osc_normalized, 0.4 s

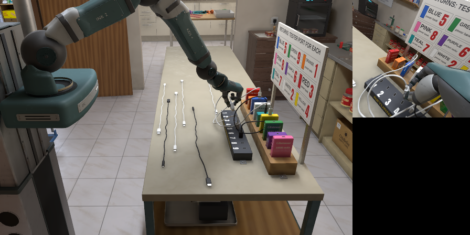R 643 350 130, 6 28 -96, 97 21 12, 3, tips 14 34 125, 16 59 125, 7 45 63. Base. Camera 441 -782 639, -3 89 -45, 100 2 -1

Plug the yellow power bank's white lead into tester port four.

[0.171, 0.043, -0.212, 0.189, 0.145, -0.262, 1.00, 0.005, 0.006, -0.006, 0.000, 0.000, 0.000, 0.000, 0.000, 0.000, 0.000, 0.000, 0.000]
